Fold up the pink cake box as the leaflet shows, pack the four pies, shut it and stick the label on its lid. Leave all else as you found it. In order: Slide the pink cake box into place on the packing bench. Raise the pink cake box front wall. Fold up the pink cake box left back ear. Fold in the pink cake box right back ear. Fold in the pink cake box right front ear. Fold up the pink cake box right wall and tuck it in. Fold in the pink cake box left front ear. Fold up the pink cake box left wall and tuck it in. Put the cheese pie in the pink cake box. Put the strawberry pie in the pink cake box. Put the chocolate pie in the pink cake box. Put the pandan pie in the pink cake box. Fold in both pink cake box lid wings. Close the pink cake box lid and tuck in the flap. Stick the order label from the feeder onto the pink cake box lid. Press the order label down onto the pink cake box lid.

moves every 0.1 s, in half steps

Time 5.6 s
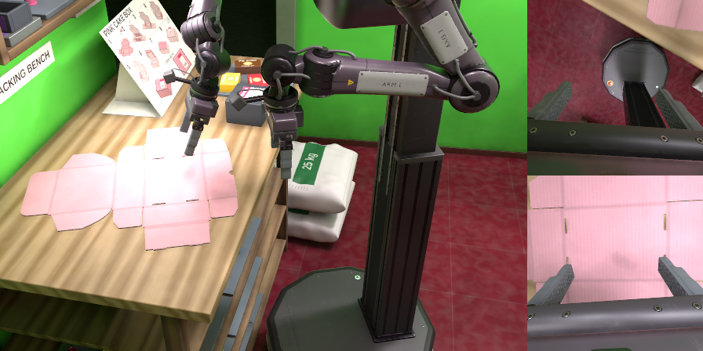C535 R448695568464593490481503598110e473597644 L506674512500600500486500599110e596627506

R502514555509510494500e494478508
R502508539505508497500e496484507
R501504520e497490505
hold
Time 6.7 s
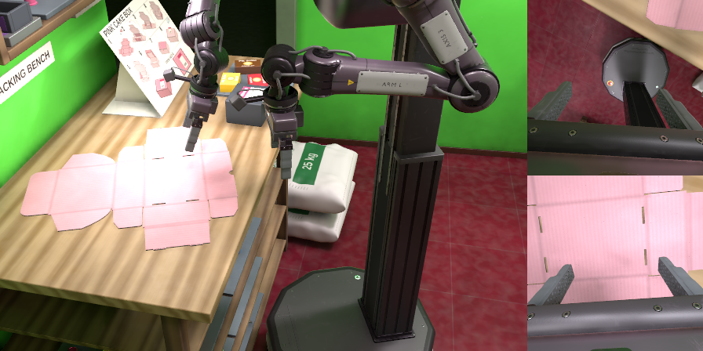C535 R449697575466594495485500599110e472593646 L506674512500600500486500599110e596627506

hold
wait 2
L499498502500502502500
L490498511501504506500
L476496520502506510500
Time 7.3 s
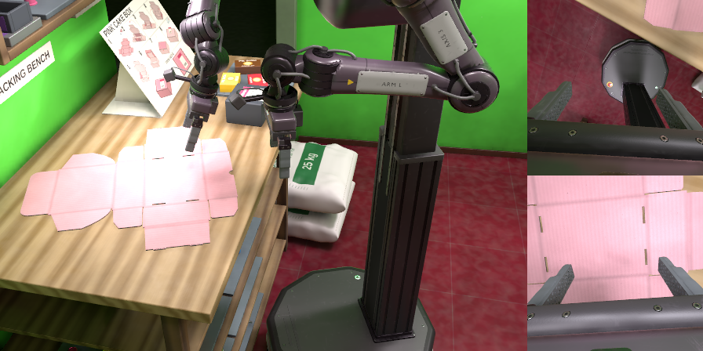C535 R449697575466594495485500599110e472594646 L505674513498600501487499599110e596628506

L464492530501510514500
L455488540502514518500
L447486553506516523500
L442482564507520527500
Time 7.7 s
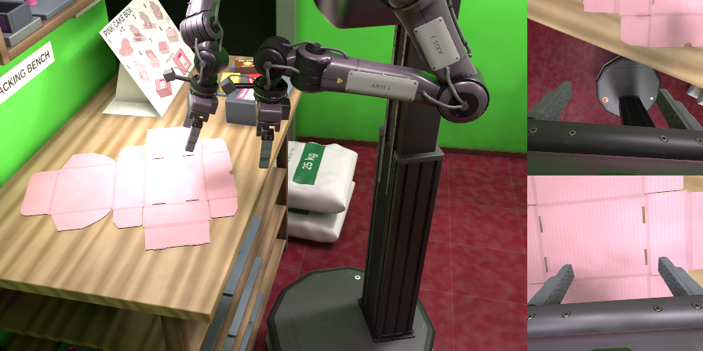C535 R449697575466594495485500599110e472594646 L495672522485599504497496600110e591631501

L442478574507524529500
L445476586510528531500
L452474597512530532500
L465474606512534532500
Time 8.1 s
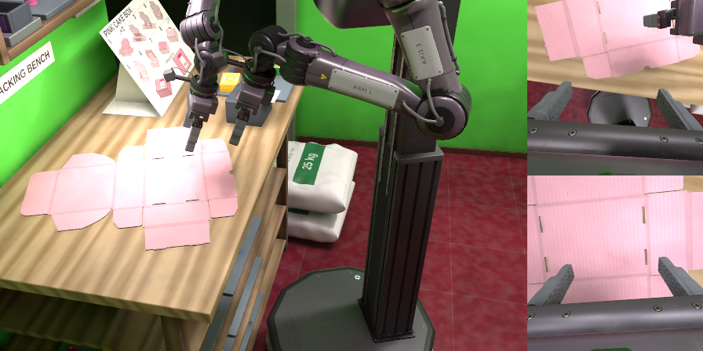C535 R449697575466594495485500599110e472594646 L482667540465592515519491598110e580634491

L478476611514538530500
L497482610515540527500e440504459
L519492607514542523500e438496450
L539508595513544519500e437488448
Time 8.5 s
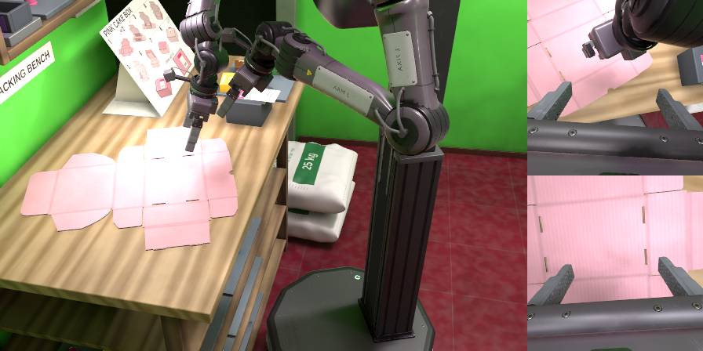C535 R449697575466594495485500599110e472594646 L480664564455582535549490587110e565635479

L558522582514544513500e439482447
L572532566510546508500e435478448
L575532553507548504500e429476456
L572528542505548503500e424476468
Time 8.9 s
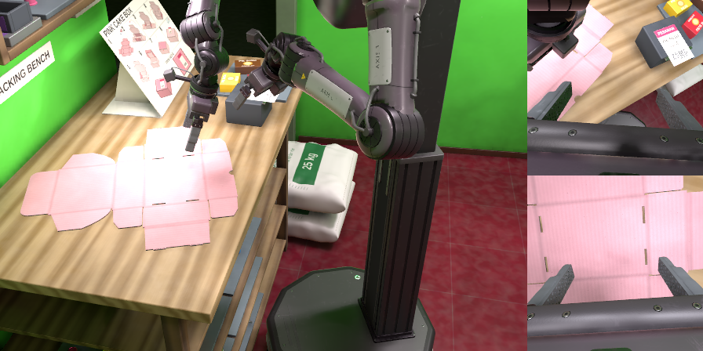C535 R449697575466594495485500599110e472594646 L494670579465576555576489564110e550630467

L569526530500548502500e421474474
L569532511496548499500e422470478
L564536494493544496500e423466482
L552538479488536495500e423466490
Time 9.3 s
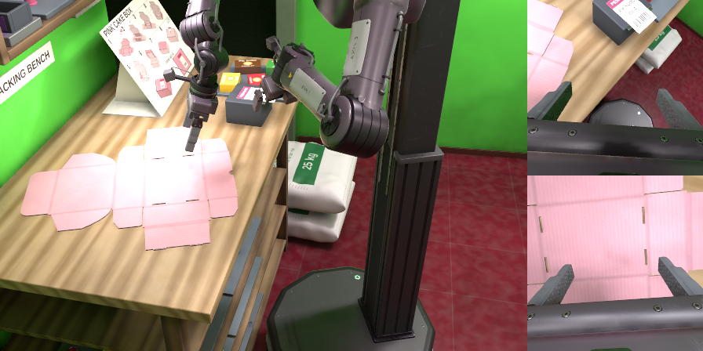C535 R449697575466594495485500599110e472594646 L508677582486577562593490534110e534624462

L532534471482526494500e422468501
L515530463476520496500e420466512
L503530454472518497500e423462513
L495530446471514499500e429460514
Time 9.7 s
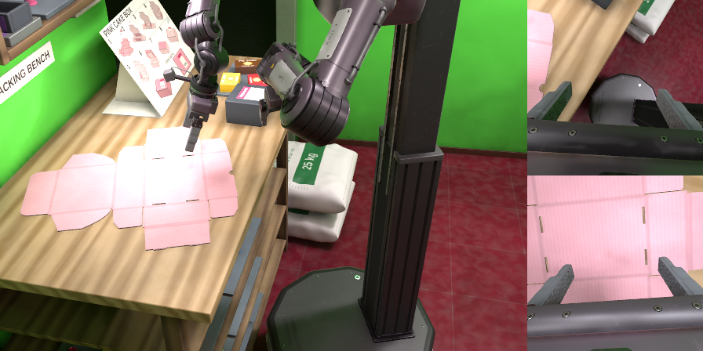C535 R449697575466594495485500599110e472593646 L512684574498587549598491520110e517616463

L488528437469510502500e435458512
L482524430469508502500e441456511
L476520428470506503500e447454511
L469516427470504505500e453454512
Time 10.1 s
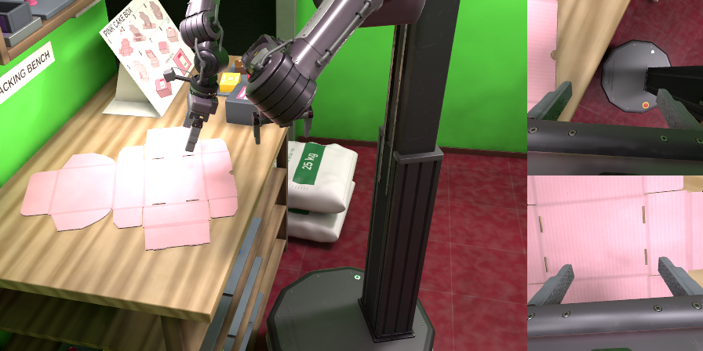C535 R449697575466594495485500599110e472594646 L508690559499596529599496515110e505606465

L467512428472502505500e461458510
L469506434475502506500e466462511
L468502440477500506500e469464510
L472498447479500507500e476468510
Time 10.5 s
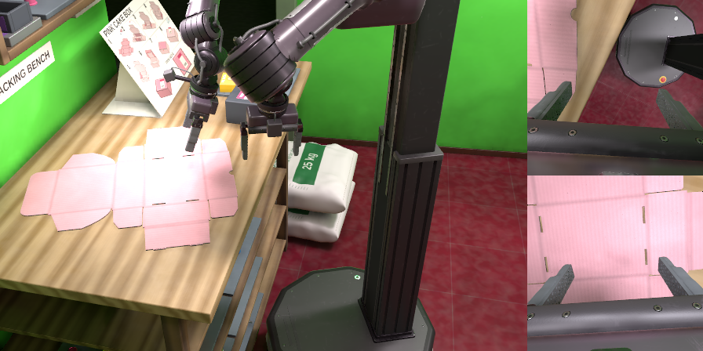C535 R449697575466594495485500599110e472594646 L500692544495599510599503514110e497598467

L477498456483500506500e481474507
L481498466488498503500e487480505
L488498476490498502500e489486505
L495496487
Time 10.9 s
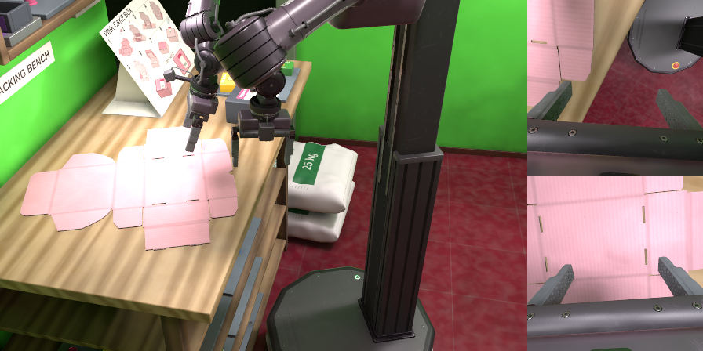C535 R449697575466594495485500599110e472594646 L495691536492600499599508515110e494593468

hold
hold
hold
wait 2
L504498501
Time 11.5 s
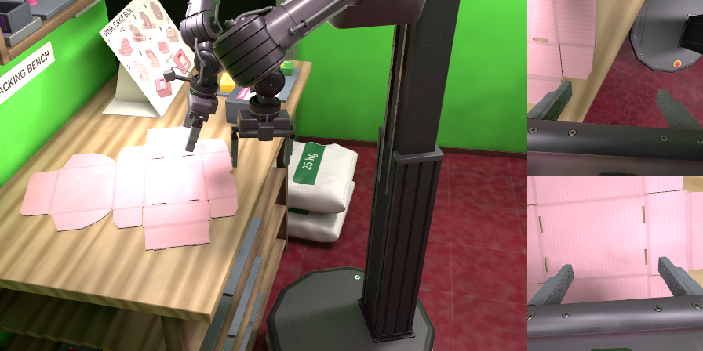C535 R449697575466594495485500599110e472594646 L495691535492600499599508514110e494593468

hold
L504500501
hold
hold
